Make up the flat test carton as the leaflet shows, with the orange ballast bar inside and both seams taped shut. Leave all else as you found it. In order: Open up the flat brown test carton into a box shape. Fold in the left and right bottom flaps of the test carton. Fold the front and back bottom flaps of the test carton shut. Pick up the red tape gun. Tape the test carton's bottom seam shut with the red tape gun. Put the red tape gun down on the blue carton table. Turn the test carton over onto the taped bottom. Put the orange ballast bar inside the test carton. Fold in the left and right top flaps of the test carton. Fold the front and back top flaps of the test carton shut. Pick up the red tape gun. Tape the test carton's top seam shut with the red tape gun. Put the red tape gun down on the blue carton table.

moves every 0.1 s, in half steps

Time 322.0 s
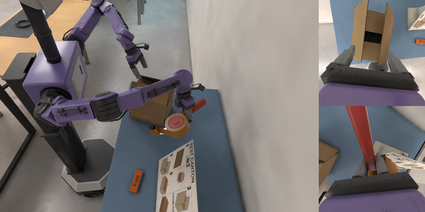C549 R551683391527594480540471413026e468624352 L492678464540591487469500405094e427617543

R558494599502554436500
R564486590506544430500
R569474578511532425500
R572464570517520421500
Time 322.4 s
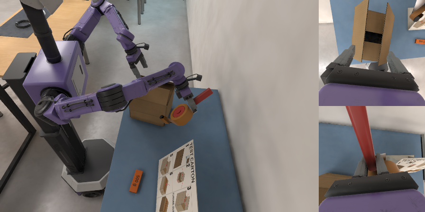C549 R561682405553581474506466406026e470625363 L492678464540591487469500405094e427617543

R578452563521504421500
R578444565523490420500
R574440568526474426500
R567440574526458434500
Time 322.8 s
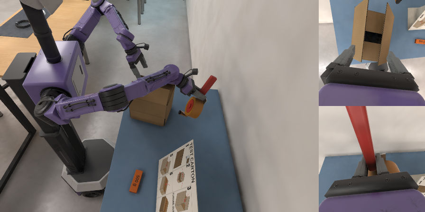C549 R576673418587548489496483402026e471627365 L492678464540591487469500405094e427617543

R553448579525444444500
R537460582523434456500
R517478581520426471500
R501496580517420483500
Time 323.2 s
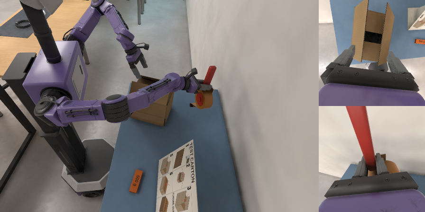C549 R582667431594526523526494403026e473635359 L492678464540591487469500405094e427618543

R480512573516416493500
R464524562516416501500
R447532549516416507500
R432534538517416511500
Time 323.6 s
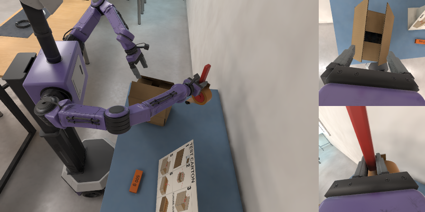C549 R576672444567521571572505431026e474644353 L492678464540591487469500405094e427618543

R419532523517416511500
R415530511517422511500e506548500
R436520502512444507500e504542502
R464510496e502526500
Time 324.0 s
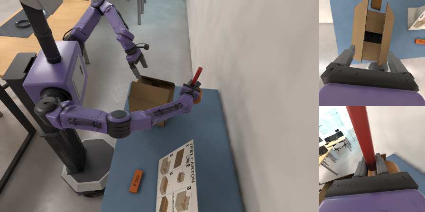C549 R564677446532517593592516465026e475651353 L492678464540591487469500405094e427618543

Re502510500
hold
hold
hold
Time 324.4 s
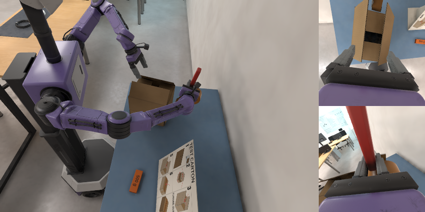C549 R563677446530516594593516468026e475652353 L492678464540591487469500405094e427617543

R496498502502498500500 L502540498500496500500
R494500508 L504576498500494500500
R493502512504496502500 L504596498500494500500
R495504514502496504500 L502588500
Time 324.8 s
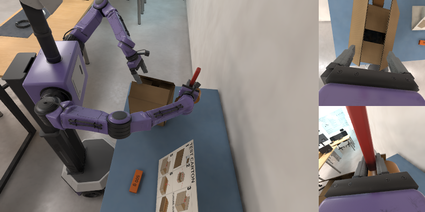C549 R562678447528515595594517469026e475653354 L493689464540591488472500404094e430620542

R493504512502496504500 L500574500
R491502513502496502500 L498562500
R489502513502496502500 L496558500
R493502512502496504500 L498554500
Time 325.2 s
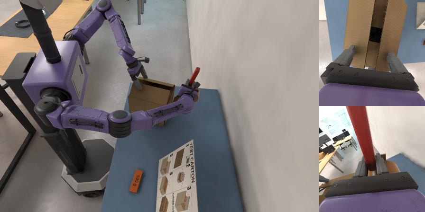C549 R561679449526515596594519472026e475654355 L492700464541591488472500404094e434623541

R496502508 L498558500
R496502504 L500554500
R484502505502498504500 L498542500
R474502508502498506500
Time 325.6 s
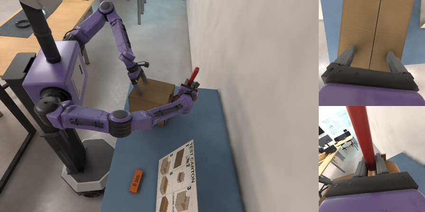C549 R559679450524514596594522473026e476654356 L492706464541590488472500404092e436626541

R476502507 L498516502
hold
R490500505502498506500
hold
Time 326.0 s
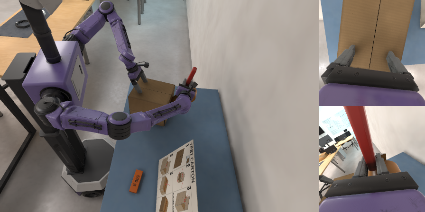C549 R557680451524514596594521473027e475654354 L492707463541590488472500404092e436626541

R496498504
hold
R496494504
R496488504
R496476504
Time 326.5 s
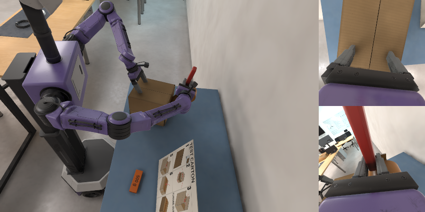C549 R557679451524514596594522473027e475653353 L492707463541590488472500404092e436626541

R498464504
R498454504
R498450504
R498452504
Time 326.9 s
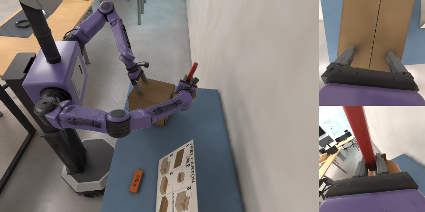C549 R557672451524514596594522473027e475650353 L492707463541590488472500404092e436626541

R498460504
R492466504500500502500
R482472507500500496500
R475474510497500490500
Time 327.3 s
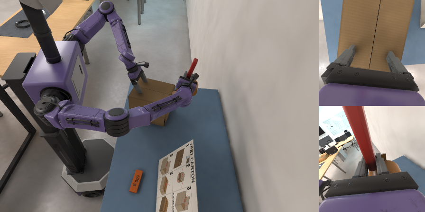C549 R556666451525514596594520473027e474646352 L492707463541590488472500404092e436626541

R469476512497498488500
R467478512495498486500
R467484514495498484500
R465488512495500484500
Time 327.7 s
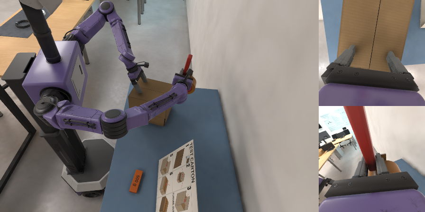C549 R551663453526514595596509473027e473643348 L492707463541590488472500404092e436626541

R465490512495500484500
R463494512495500484500
R463498514495498484500
R463500514495498486500
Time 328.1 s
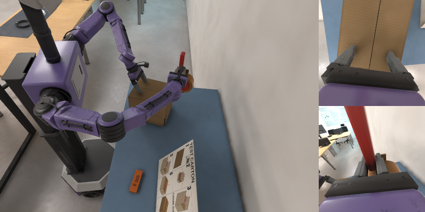C549 R545661454528514595596497472027e471642344 L492707463541590488472500404092e436626541

R465502514495498486500
R465506514495498490500
R467508512
R461510514
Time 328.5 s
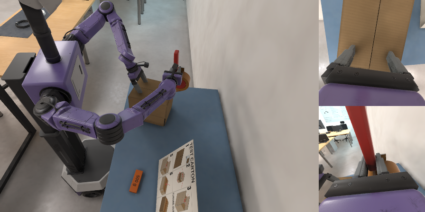C549 R538660456528514595596491473026e470641341 L492707463542590488472500404092e436626541

R451512517
R441512520
R437512520
R435512522
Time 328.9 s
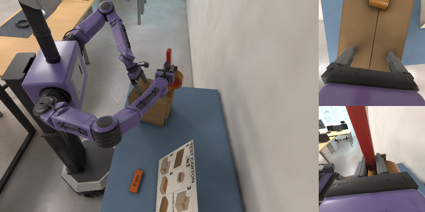C549 R528660459529514595596491473026e468641338 L492707463542590488472500404092e436626541

R435512522
R445512519
hold
R488512507
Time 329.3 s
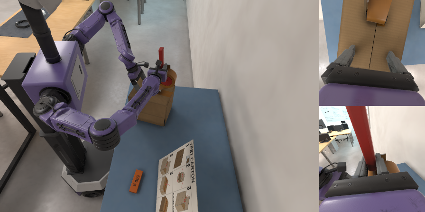C549 R520660461528514595596490473026e467641335 L492707463542590488472500404092e436626541

hold
hold
R488512507 L503486516
R473510512 L510462535
R455510517498500496500 L535452576
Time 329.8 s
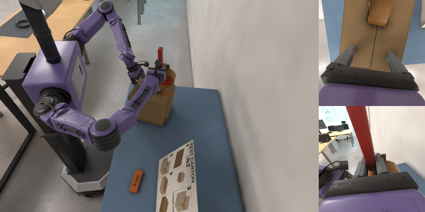C549 R518660462528514595596491473026e467641335 L493705466541591488472500404094e434626542

R443510520495500490500 L555458611500500502500
R437510522495500488500 L568474636
R435510522495500486500 L574482636502498504500
R423514527493500478500 L574488590
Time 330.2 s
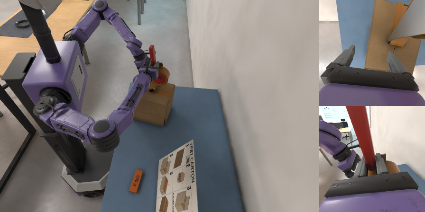C549 R509660465529514594595485473026e466642334 L501699483540591488472500404094e424629551

R406518530490498471500 L572494536502498504500
R392524533490498465500 L572498492502500504500
R388526533490498465500e514504525 L571500476502500504500
R388528535490500465500e518494537 L573502474502500504500
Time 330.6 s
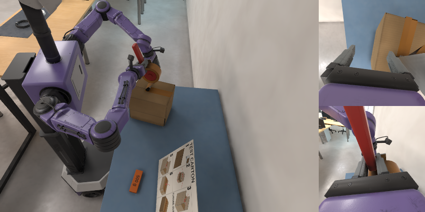C549 R491662470533513594589462474027e467643336 L514698489537592489472500404094e431628547

R388526537488500465500e521484549 L568502468
R386530537488500463500e524482563 L544506437500500504500
R388534535488498461500e525486577 L516510397500500504500
R388540533488498461500 L496512368502500504500
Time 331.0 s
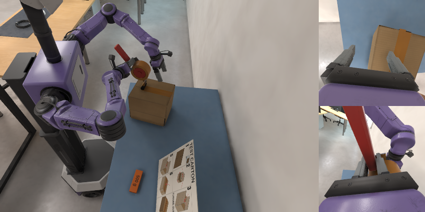C549 R475665475536512593578442477027e471640345 L523699483535593490472500404094e441627537

R392542529488498461500 L487516359502500504500
R407540526490500467500 L483526379
R425536523490500473500 L480538407
R445530519493500480500 L485544447
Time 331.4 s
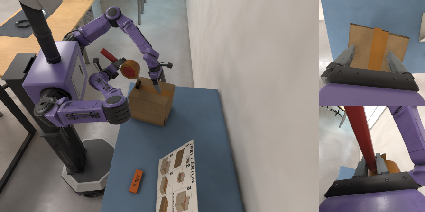C549 R458671479538509592561423482027e474636362 L521702461533594491473500404094e450627524

R457522515495500488500 L492542474
R467510512498500494500 L498530492
R469500510 L500516498
R473500510
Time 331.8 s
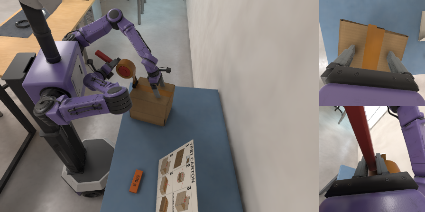C549 R450674482539508592554417485027e474635370 L520707456533594491473500404094e451628522

R476506507
R486516505
R494518502
R508516500
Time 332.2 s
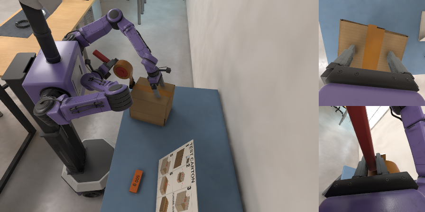C549 R446676483539509592555418484026e474636374 L520707456533594491473500404094e451628522

R518514495
R518518495
R516524495
R510532499
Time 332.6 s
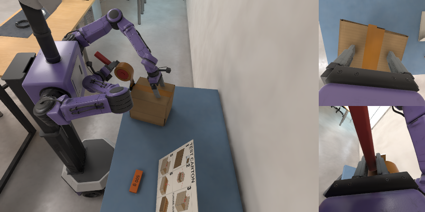C549 R448680482539509592557419484027e475639373 L520707456534594491473500404094e451628522

R508536500
R506542500
R506540500
R506528500
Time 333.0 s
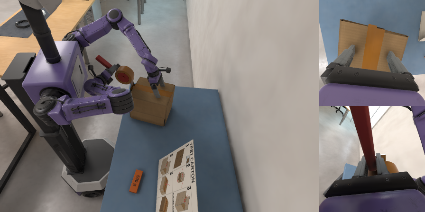C549 R448686482539509592557419484027e476643375 L520707456534594491473500404094e451628522

hold
R506504498
hold
hold
hold
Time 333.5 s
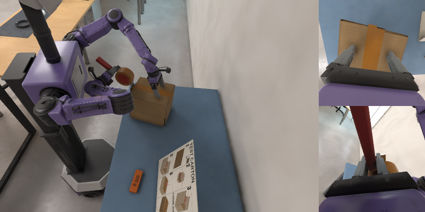C549 R448688482539509592556419484027e476644376 L520707456534594491473500404094e451628522

R528482492505500512500
R549468487510500529500
R565454482513500541500
R561454480513500543500
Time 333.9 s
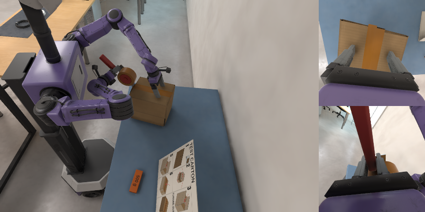C549 R453684481537511592568429481027e476644367 L520707456534594491473500404094e451628522

R524460493510500531500
R484468505505500518500 L500506506
R469466510502500508500 L502474526
R478460507502500504500 L501434552
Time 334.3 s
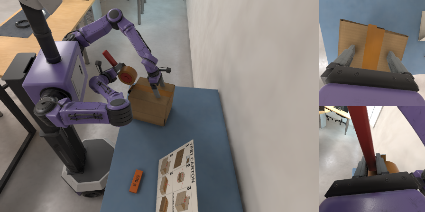C549 R454678481535513593578442478026e475643362 L520707456533594491473500404094e451628523

R492452504502500504500 L489404575494490498500
R496450500502500504500 L467400586488480497500
R498450498502500504500 L450412597484472495500
R500450498502500504500 L438422606482468495500
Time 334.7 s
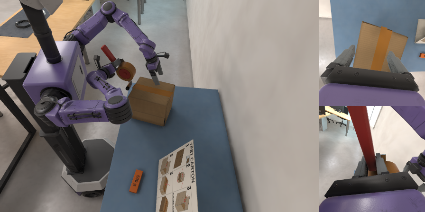C549 R453671481535513593580445477026e474638361 L516691470536593489481495402094e439623536

R502450500502500504500 L433428612480466495500
R502450500502500504500 L431430612480464495500
R500450500502500504500 L429430611480464495500
R500452500502500504500 L430434604482468495500
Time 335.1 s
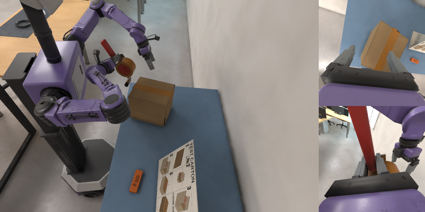C549 R454663481535513593582447477026e473634358 L506680487541590486498485401094e419626552

R500466498 L450454573486478497500
L472478538492488500500
hold
hold
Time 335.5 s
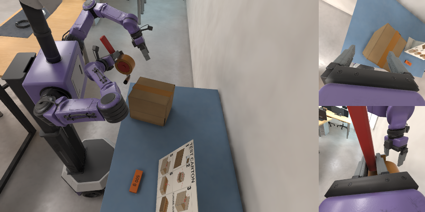C549 R453658481534513593583449476026e472632357 L498673498545588484510477403094e408631558

R502498498
hold
hold
hold
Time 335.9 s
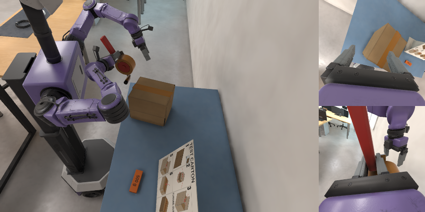C549 R454658481534513593583449476026e472632357 L498673498544588484510477403094e408631558

R500498500500500500500
R510498495498502498500 L502500498
R551488487489510489500 L506508498500500508500
R601478474481522479500 L510518495499500514500
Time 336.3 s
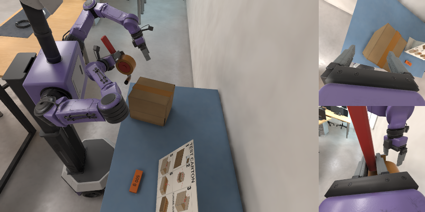C549 R455658481535514593583449476026e471630356 L498673498544588484510477403094e408631558

R638468460475530478500 L514526493499500520500
R651464449475536480500 L518530493497500522500
R651462439475538487500 L520530493497500524500
R646460433478542493500 L519530491497502524500
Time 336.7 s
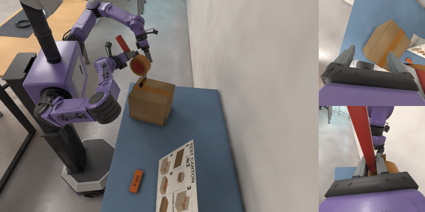C549 R477654475552520583571436471026e465621349 L501677497534593483513478403094e415628555

R642464425480544501500 L517530491497504522500
R639472417480548507500 L517532491497504522500
R635486406483550515500 L515534491497506520500
R628500398483554521500 L515536491497506520494
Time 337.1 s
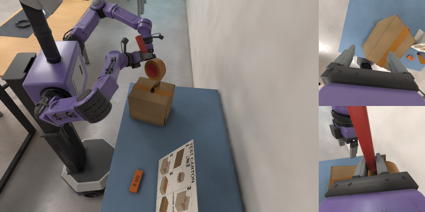C549 R501649462571530564564433461026e459614345 L504683496520596481514478403094e423626550

R618522391484556533500 L515536491495508520500
R605542385484558541500 L516534493495508520460
R587564386487560551500 L514536495495510518460
R571582387487558557500 L512536497495510516460
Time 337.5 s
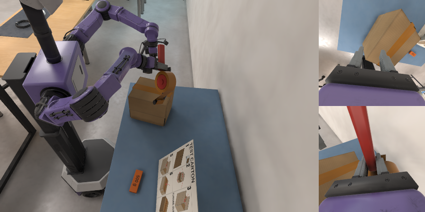C549 R523654442578553532561444444026e457612344 L507690494506597477512477403048e430627546

R550598395490556563500 L510538497493512516460
R534606402490554567500 L510536499493512516480
R517614411492554569500 L510538499491512515500
R505620422494552570500 L508538502491512515500
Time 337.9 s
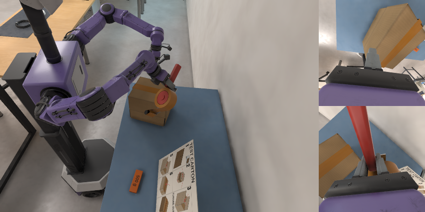C549 R531672425558581506558464427026e461616348 L509696494495596473508474404000e436630543

R496626432498552570500 L508538502491512513500
R490630442500550570500 L506538502491512513500
R489636451504552568500 L506538502489514513500
R489640459508554564500 L506538502489514513500
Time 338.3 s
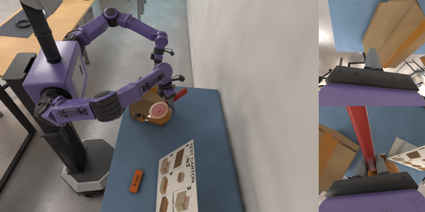C549 R531694414520598494543485411026e468625353 L511703494485594468503469405000e441635540

R498644462509556556500 L506538502487512511500
R506644468509556544500 L504538500487512509500
R516644465508554530500 L504538500487512509500
R524642464505552518500 L504538498487512509500
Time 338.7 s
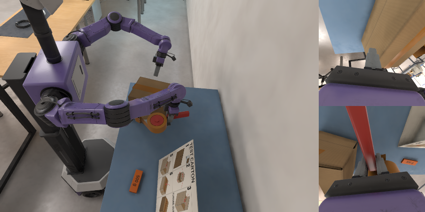C549 R532719408490599498514499401026e475642358 L512709495477590463498461408000e446640537

R530640460502548508500 L506536496485510509500
R530634460500544502500 L506536492484508507500
R524624466498534500500 L507536490484508507500
R519610475498522498500 L505536488484508505500
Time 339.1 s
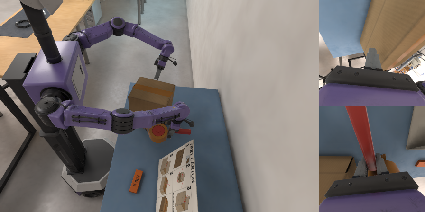C549 R536740403486599503489501401026e476658361 L513715494471585457495454411000e450646533

R511592485 L507536486484506505500
R506574494500504498500 L505534482482506505500
R500558498 L507534480482504503500
R500544500 L505532480484504503500
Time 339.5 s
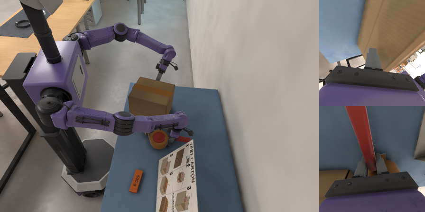C549 R538757400487599503482501402026e476668366 L514722491466579449493444417000e454653529

R498528500 L505522486
R500516500498500500530 L502510492
L500502498498500500500
hold
